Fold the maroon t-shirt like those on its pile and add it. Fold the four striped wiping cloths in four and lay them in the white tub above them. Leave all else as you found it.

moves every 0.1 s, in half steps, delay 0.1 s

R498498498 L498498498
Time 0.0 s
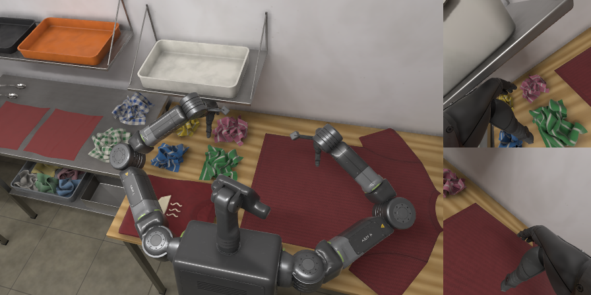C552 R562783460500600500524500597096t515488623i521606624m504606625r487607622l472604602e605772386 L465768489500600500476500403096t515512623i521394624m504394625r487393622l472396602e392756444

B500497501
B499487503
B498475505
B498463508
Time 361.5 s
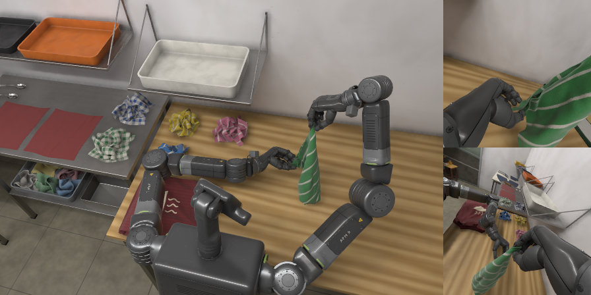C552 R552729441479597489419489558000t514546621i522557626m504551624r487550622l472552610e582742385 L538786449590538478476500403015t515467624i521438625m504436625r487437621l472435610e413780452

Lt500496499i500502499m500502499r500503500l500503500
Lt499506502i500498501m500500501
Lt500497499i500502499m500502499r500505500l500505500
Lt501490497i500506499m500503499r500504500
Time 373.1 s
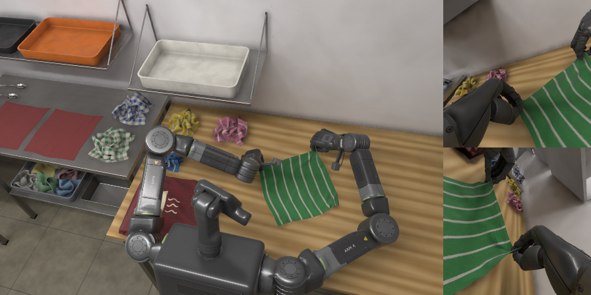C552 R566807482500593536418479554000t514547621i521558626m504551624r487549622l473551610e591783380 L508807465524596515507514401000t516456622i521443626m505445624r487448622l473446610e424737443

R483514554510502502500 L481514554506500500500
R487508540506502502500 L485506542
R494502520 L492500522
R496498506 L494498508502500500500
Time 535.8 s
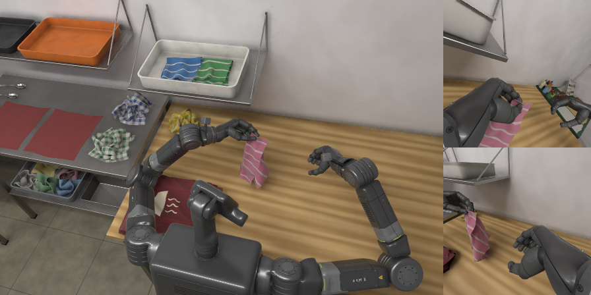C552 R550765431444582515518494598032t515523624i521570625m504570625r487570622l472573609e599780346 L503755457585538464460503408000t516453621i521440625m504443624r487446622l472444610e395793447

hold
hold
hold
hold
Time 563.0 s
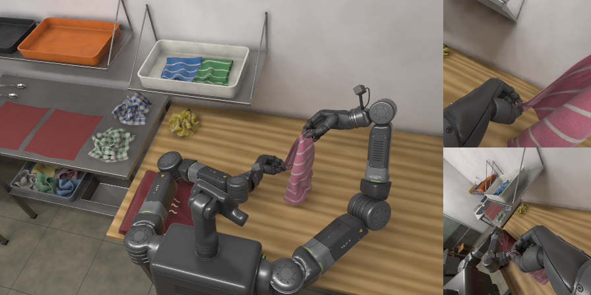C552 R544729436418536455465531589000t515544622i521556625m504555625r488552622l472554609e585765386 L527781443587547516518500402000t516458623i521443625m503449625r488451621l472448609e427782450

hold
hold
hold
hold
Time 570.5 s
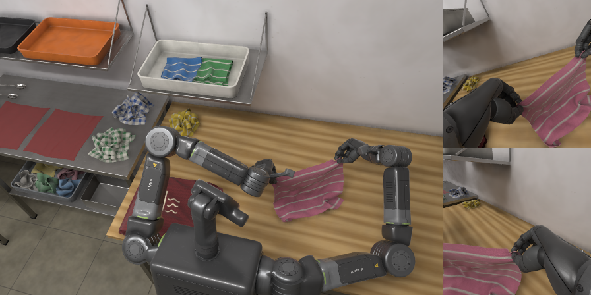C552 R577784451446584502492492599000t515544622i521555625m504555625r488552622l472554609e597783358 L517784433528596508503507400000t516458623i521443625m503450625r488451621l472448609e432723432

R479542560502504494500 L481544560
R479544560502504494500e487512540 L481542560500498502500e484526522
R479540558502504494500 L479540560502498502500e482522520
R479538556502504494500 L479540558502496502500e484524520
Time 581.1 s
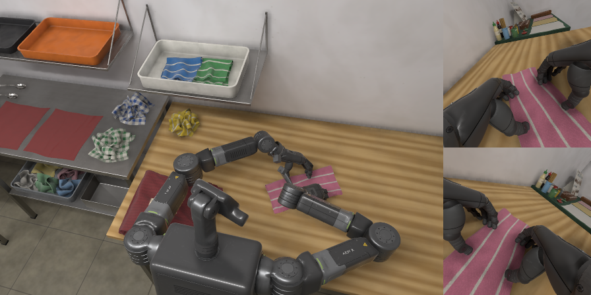C552 R552823435497596526595495532064t515507624i521586626m504587625r487587622l472589609e593785369 L546822458515592465403507478065t515493624i521414625m504413625r487413621l472411609e441781446

R498506500t500507500i500497500r500494500l500495500 Lt500494500i500503500r500506500l500506500
R498506500t500514500i500494500m500496500l500495500 L498506500500500500500t500487500i500506500m500504500
Rt501522498i500490499m500494499l500496499 Lt501478498i500510499m500506499r500507501l500505499
R498506500500500498500t501523497i500489499m500492499r500496500l500497500 L496506498500500500500t500478497i500512499m500507499r500507501l500503499
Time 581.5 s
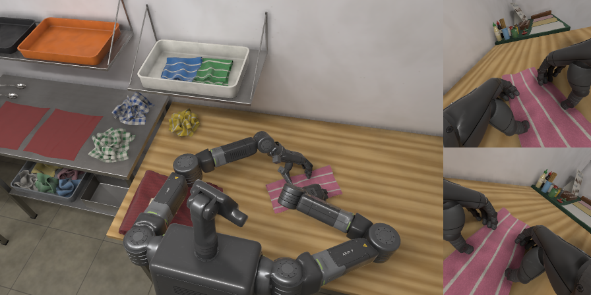C552 R552823435496596526595495532055t516514624i521582626m504585625r487582622l473583610e593785369 L546823458515592465403508478054t516486624i521418625m504416625r488415621l473417610e441781445

Rt500519496i500489498m500491499r500493500l500494500 L496506498500500500500t500482497i500511499m500509499r500510501l500506500
R496504498500500498500t500509498i500492499m500491500r500491500l500492500 Lt500492499i500507500m500508500r499513500l500508500
Rt499500500i500496500m500493500r500490500l500492500 L494506498498500500500t500500501m500506500r499514500l500508500
R494504498500500500500t499495502i500499501m500495501r500490500l500493500 Lt499504501i500502500m500505500r499514500l500508500
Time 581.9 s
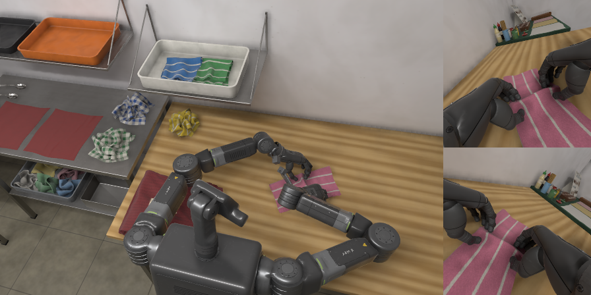C552 R552823435499596527595493532022t517535621i521569624m504575624r488578622l473576609e593785370 L546822458517592466403510479023t516466622i521431625m504426624r488420622l473425609e441782446

Rt499494502r500491500l500495500 Lt499505501r500512500l500506500
Rt499495502i500501501m500498501l500496500 Lt499504501r500511499
Rm500498500r500494500 Lt500504501i500499501m500501501l500502500
Rt500497501r500495500l500498500 Lt500503501
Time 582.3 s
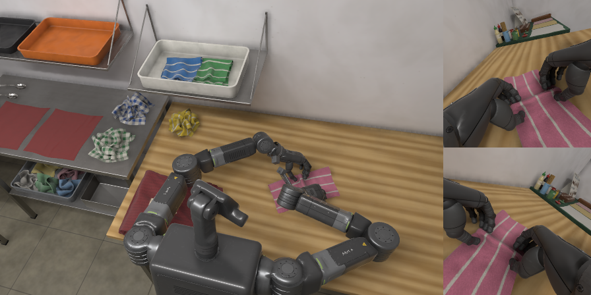C552 R552823435499596527595492532027t515529623i521570625m504572625r488570622l472570609e593785370 L546822458518592466403511479025t515471623i521432625m504430624r488428622l472432609e440782446

Rm500498500r500495500l500498500 Ll500501500
Li500501500m500501500r499507500l500502500
hold
Rl500499500 Lr499506500
Rt500497501m500500501r500498500l500501500 L494510498500500502500t500502500i500499500m500499500r500505499l500499500
R494506498500500500500t499496501i500501500r499500500l500504500 Lr500502499l500496500
Rt499495500m500501500r500503500l500506500 L492510498498500500500t500504500i500497500m500498500r500498499l500493500
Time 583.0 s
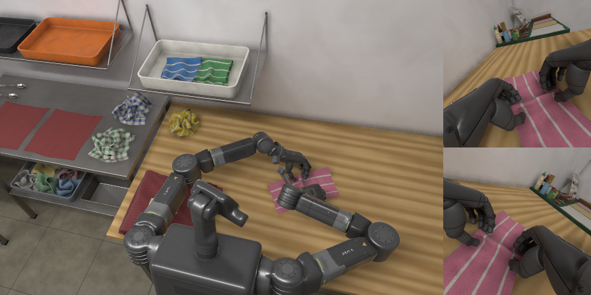C552 R552823435499596527595492532028t516527624i521570625m504570625r488569622l472568609e593785370 L546822458518592466403511479028t515474624i521431625m504431625r488430622l472433609e440782446

Rt499497500i500499500m500499500r500501500l500503500 Lt500501500i500501500m500501500r499500500l500496500
R496506498500500500500 L494506498498500500500i500501500m500501500r499501500l500498500
Rt499498501r500498500l500498500 L496506498500500500500t500499500m500501500r499504500l500503500
R496506498500498498500t500499501m500500501r500496500l500496500 Lt500491499i500504499m500502499r500507500l500505500
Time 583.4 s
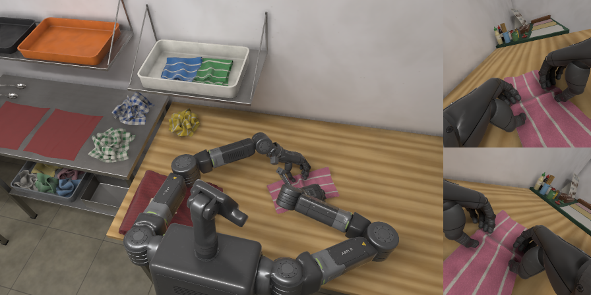C552 R552823435500596527595491531028t516527624i521569625m504570625r488570622l472572609e592786371 L546822458519592466403513479030t515475624i521431625m504431625r488428621l472428609e439783446

R496506498500498498500t500507499i500495499m500498500r500495500l500495500 L494506500500498500500t501484496i500508498m500504499
R496506498500500496500t501515496i500491498m500495499 Lt501480494i500510497m500505498r500507500l500503500
R498506500500500496500t501519494i500489497m500493498r500497500l500497500 L494508500498500500500t501485495i499509498m500505499r500507500l500503500
R496504498500500496500t501515495i500492498r500497500l500498500 Lm500504500r500507500l500503500
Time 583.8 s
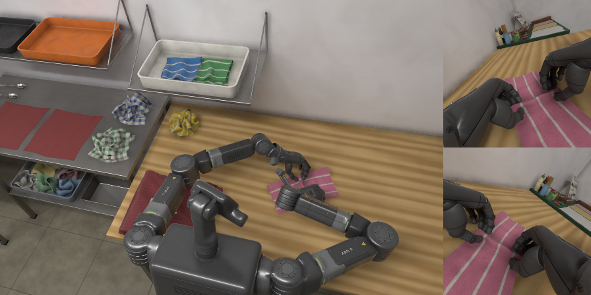C552 R552823435502596528594489532014t516536622i521563624m504568625r488566622l472567609e592786371 L546822458521592467403514479006t516458620i521440623m504435624r488431622l472433609e438783446

R496504498502500498500i500494499m500495499r500497500l500497500 L494508498i500503500m500503500l500503500
Rt500505499r500496500 Lt500496499i500504499m500504499r500508499l500503500
R496504498500500500500t500505499i499495499m500497500l500497500 Lt501495499i500505499m500504499l500503500
Rt500506498i499494498m500497499r500495500l500497500 Lr499508499
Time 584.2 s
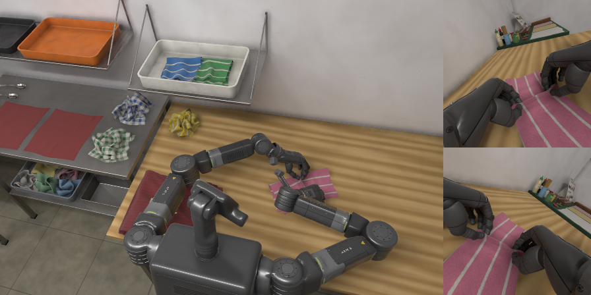C552 R552823435504596529594487531002t517544620i521559624m504562624r488564622l472564609e592786372 L546822458521592467403515479000t516455619i521442623m504438624r488434622l472437609e438783446

Rt500507498m500496500r499494500l500497500 Lt500494498i500506498m500504499r499507499l500502500
Ri500493498 Lr500507499l500502500
Lt500493498i500507498r500507499
Rt501508497i500492498m500497499r500495499l501498500 Lm500502500
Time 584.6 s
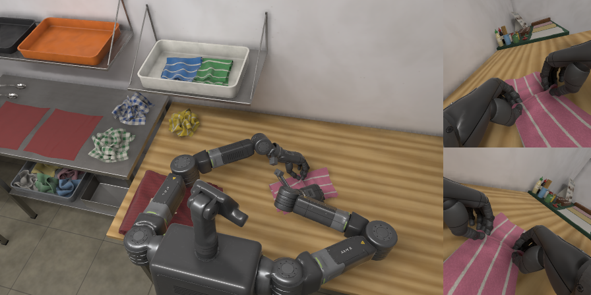C552 R552823435505596529594486531000t517544620i521559624m504560624r487562622l472560609e592786372 L546822458521592467403515479000t517455620i521442624m504441623r488437622l472440609e438783446

Rt501509497i500491498r500494499 Lm500503500r500507499l500501500
Rm500496499l500498500 Lt500493497i499508497l500502500
L494510498t500492497i499509497m500504499r500507499
Rt500510496i499490497m500496499r501495500l500498500
Rt500511496
Rm500496499r500495499 Lt501491497i500510497r500506499l500501500
R494502500t501512495i499489496r500495499l500499500 L494506498m500504499
R494490500m500496499l500499500 L494494498498498504500t501491496
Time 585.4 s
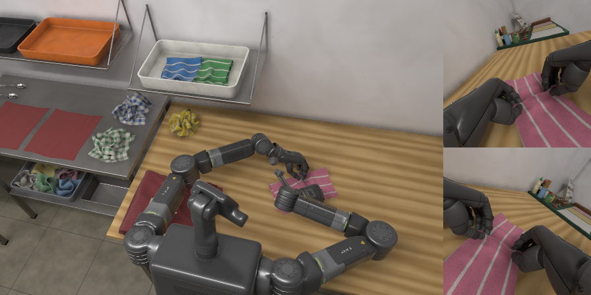C552 R552823435505596528594486531000t517544622i521559625m504558624r487558622l473557609e592786372 L546822458521592467403515479000t517454621i521442625m504442624r487440622l472443609e438783446

R496476498500498502500r500496500e506474498 L494482498t500490496r500505500l500501500
R498466498t500511495r500498500l500499500e508456498 L494468498i499511497m501504499r500503500l500502500
R498462496500498502500t500505498i500492497m501498499e508452496 L496462496500498500500t500494498i500509497m501502499r500502500
R498464498500498502500t499501500i500494499m501499500e504456498 L496462498500498502500t499500500i500506498m500501500
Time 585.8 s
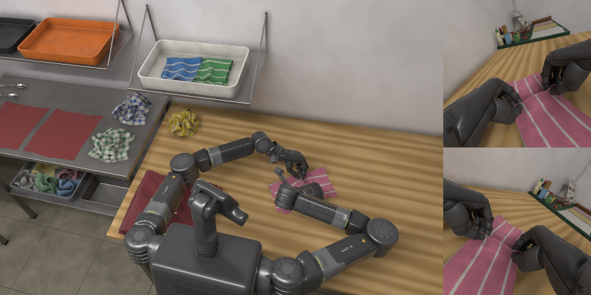C552 R552819435503596528594487532000t516544622i521559625m504558625r487554622l472556609e593779372 L545818458520592466403513478000t517455621i521442625m504444624r487446622l472444609e437780447

R498468500e504464498 L498470498498498502500r500502500l501501500
Re502478500 Lr500501500
Rt500504499m500498499r500499500l500499500 L498494498
R498498498i500495498
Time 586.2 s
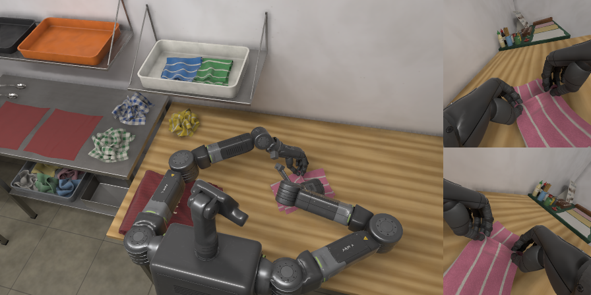C552 R552814435502596528594488533000t516542623i521557626m504558625r487553622l472555609e593774372 L545814458520592466403512477000t516456622i521443625m504444624r487448622l473446609e438778447

Rm500497499r500499500
Rl500499500
hold
R498508500 L498506500
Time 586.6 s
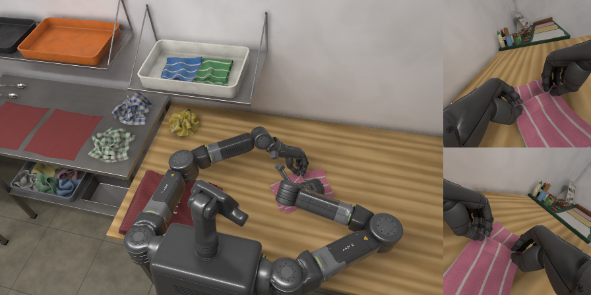C552 R552814435502596528594488533000t516542623i522557626m504557625r487552622l472554609e593774372 L545814458520592466403512477000t516456622i521443625m504444624r487448622l473446609e438778447

R496518500 L498516500
R496524502 L498522500502502498500
R496520502500502498500 L498522502
R498520500 L498520502
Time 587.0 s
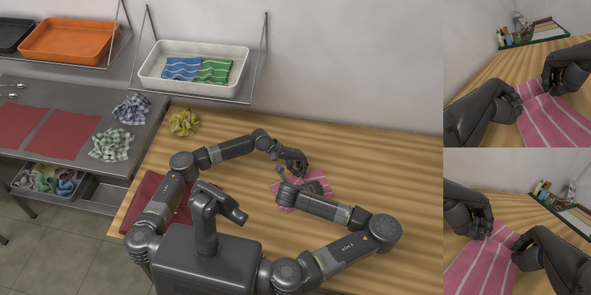C552 R552818436503596528594488533000t516542623i522557626m504557625r487552622l472554609e593776373 L546818458520592466403513478000t516456622i521443625m504444624r487448622l473446609e438780447

R498518498 L498518500
R498516498502502500500 L498514498
R498514498 L498514498500502500500
R496512500 L496512498e504504498
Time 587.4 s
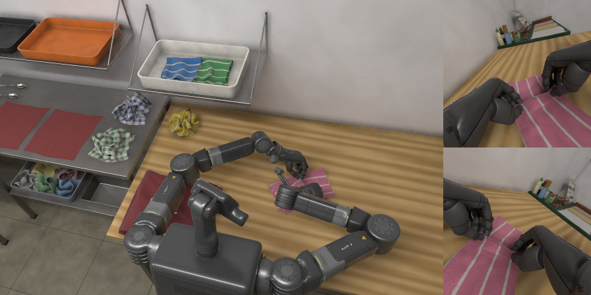C552 R552821436503596529594487531000t516542623i522557626m504557625r487552622l472554609e593778373 L546821459520592466403513478000t516456622i521443625m504444624r487448622l473446609e438783447

R496510500 L496510498
R498506500t499502499i499496498m500499499r500501500l500501500 L496508498t500500501i500503499m500499500r500499500l500499500
R498506498t499498501i499499499m499500500r500504500l500504500 Lt499505502i500501500m500498501r500495500l499495500
Rt499491501i500504500m500504500r500506500l500509500 L498510500t499510502i500496500m500495501r500496500l500494500
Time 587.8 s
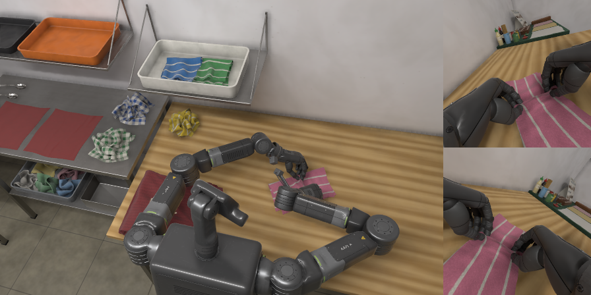C552 R552823436504596529594487531001t516541623i521557625m504557625r488552621l472555609e592779373 L546822459520592466403513479000t516458623i521443625m504444624r488447621l473444609e438782447

Rt499490502m500505501r500506500 L498508500t499511502i500495501m500495501r500495500l500494500
Rt499491501i500505500m500505501r500506500l500506500 Lt500510501r500492502l500494500
Ri500502500m500505501r500509501 Lt500504500r500490503
Rt499495501r500508501 Lt500502500m500498500r499488503
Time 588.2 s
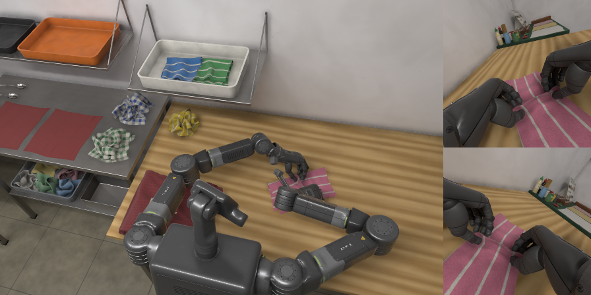C552 R552823436504596529594487531012t516534624i521562625m504560624r488560621l472563609e592779373 L545823459520592466403513479014t515468624i521439626m504440625r488445619l472437609e439783446

Rt499493501i500501500m500506501r500505501l500502500 Lt500502500i500499499m500497500r499486503l500498500
Rt499492501i500502500m499506501l500503500 Lt499503501i500498500m500496501r499485503l500498500
R498502500498500502500t499491501m499505501 Lr499487503
Rt499489501i500503500m500506501r500502500l500504500 Lt499505500i500496500m500497500r499486503l500497500
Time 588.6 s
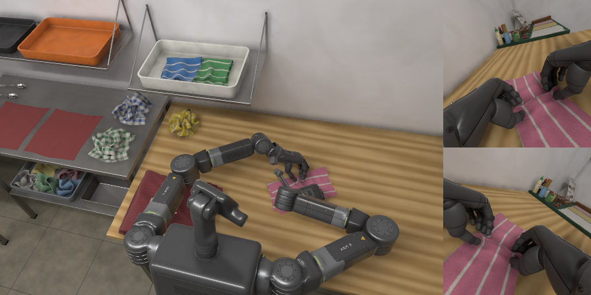C552 R552823436503596529594487531018t516532624i521563625m504566625r488565622l472566609e592779373 L545823459520592466403513479018t515469624i521437625m504436626r488434621l472434609e438783446

R500502498498500504500t499489501i500503500m500505501r500503500 Lt499504500i500499500m500499500r499491502l500499500
Rt499487501i500504500m500506501r500504500l500504500 Lt499508500i500495500m500496500r499489501l500495500
Rm500505501 Lt499506500i500498500m500498500r499493501l500498500
R498504500498498502500t498488500i500504500m500506500r500504500l500504500 L498504498498500502500t499510500i500495500m500495500r499491501l500495500
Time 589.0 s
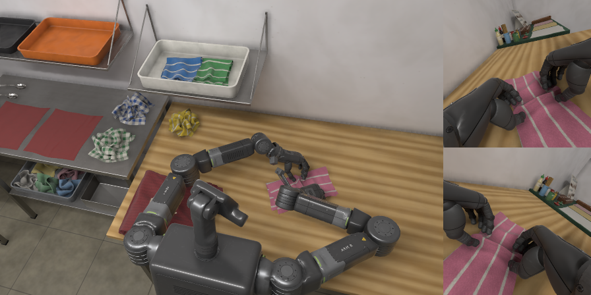C552 R552823436502596528594489531030t516524624i521567625m504571626r488569622l472570609e593779372 L546823459520592466403513479025t515473624i521433625m504433626r487425622l472430609e439783446

R496504500498498504500t498489500i500504500m500505500 L496504498498500504500t499508501i500498500m500498500r499496501l500498500
Rt498487501i500505501m500506500r500504500l500504500 Lt499511500i500495500m500495500r499493501l500495500
R498504498498500502500t498488501i500504500m500506500r500504500l501504500 L498506498500500504500t499508500i500498500m500498500r499497500l500497500
Rt498488501i500504500m500506500r500504500l501505500 Lt499510500i500495500m500495500r499494500l500495500
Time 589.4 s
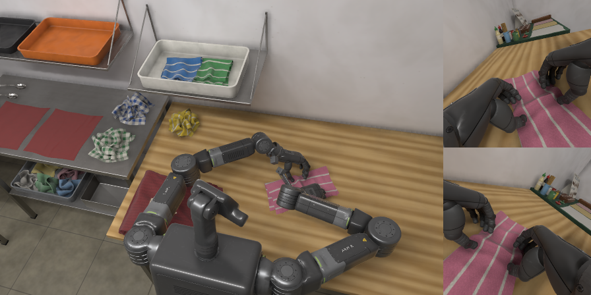C552 R552823436499596527594492532042t516518624i521573626m504577625r488573622l472575610e593779371 L546822459519592466403512479038t515481624i521429625m504429625r487422622l472426609e439782446

R498504498498500502500t498488500i500503500r500504500 L498504498498500504500m500497500r500496500
R496498498i500503500m500501500l500503500 L496498500t499509500i500495500m500495500r500494500l500495500
R496490498t498489500i500504500r500504500l500504500 L496490498t498507500m500497500r500496500l500497500
R496482500500498500500i500504500 L498484498502506502500t499507500i500496500m500495500r500495500l500496500
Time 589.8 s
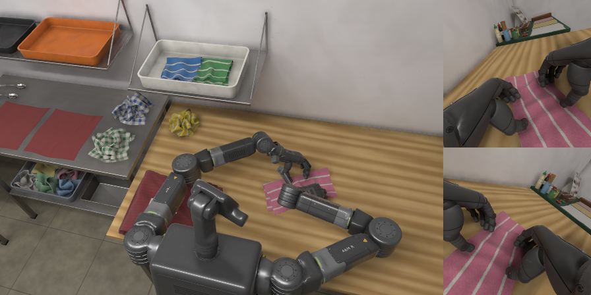C552 R552822436498596526595493532055t514508624i521576625m504580625r488577622l473579610e593779371 L546822459517592465403510478050t515489624i521424625m504424626r487417622l472421609e440782446

R498478500500494500500t499497500i500505500m500502500r500505500l500505500 L498480496506510502500r500501500
R498480498500492500500t501505500 L500480494508516502500t500500501i500495500m500495500r500501500l500495500
R498484500500492500500t501505500i500505500m500504500r500505500l500505500 L500482494508516502500t501497501
R498486502500492500500 L500486496508518504500t501498500i500495500m500496500r500498500l501496500
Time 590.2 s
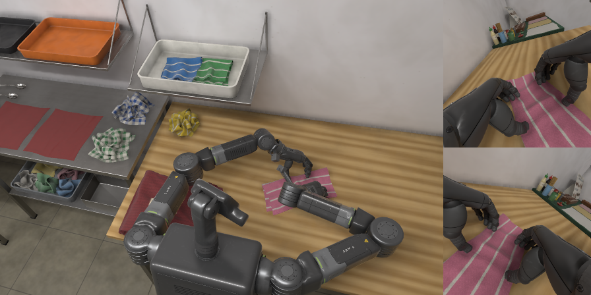C552 R552819436497596526593494536059t514508624i521582625m504582625r488582622l473585610e594777370 L546819458512594468401509488057t515491625i521419625m504419626r487417622l472416609e443779445

R498488502500490502500t501500500i500503500m500503500r500503500 L498488496508518504500m500497500l500497500
R498492502500490502500t500498500i500503500m500503500r500503500l500502500e506488486 L500490494510518504500t500503500i500496500m500495500r500496500l500496500
R498494504500490502500t500498500 L500492492510518504500t500503500
L500494492506512502500
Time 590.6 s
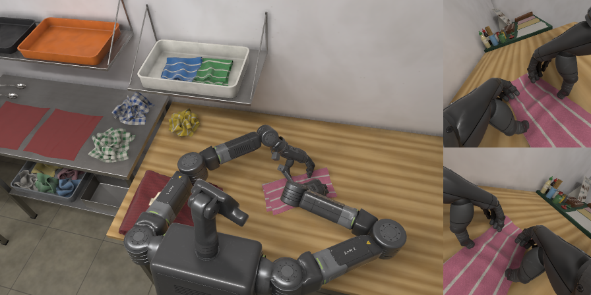C552 R552818437494596526591495542063t515508624i521586625m504586625r487586622l472589609e595775368 L546817458506596473400506501063t515492625i522415625m504414626r487413622l472411609e447777443

R498496500
L496498498
L496500500500500500500
hold
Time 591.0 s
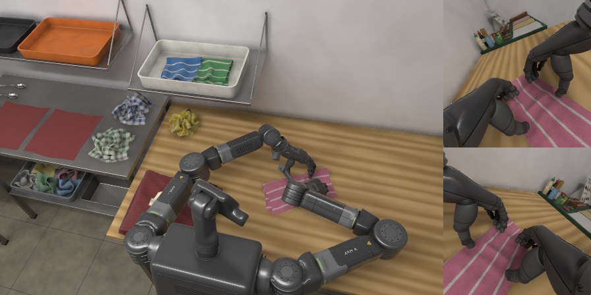C552 R552817437493596526590495543064t515507624i521586625m504586625r487587622l472589609e595775367 L546817457505596474400506503064t515493624i522414625m504413625r487413622l472411609e448777443

L498498498
R496500498t500501500r500498500l500498500
R492502498500502498500t501507500i500497500m500498500
R490504498500504498500t500504500i500496500m500496500r500497500
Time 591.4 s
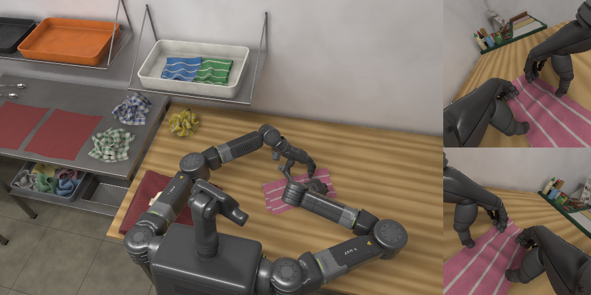C552 R551818437494596526590495543062t515509624i521586625m504586625r487585622l473586610e595775368 L546817457505596474400506503064t515493624i522414625m504413625r487413622l472411609e448777443

R488504496500506498500t500501500i499500500m500499500r500496500l500497500
R490506496498506498500t500505500i500497500m500498500r500494500l500495500
R490506496498506498500t500501500i500499500r500499500l500499500
R492506498500506498500t500504500i500495500m500495500r500495500l500497500
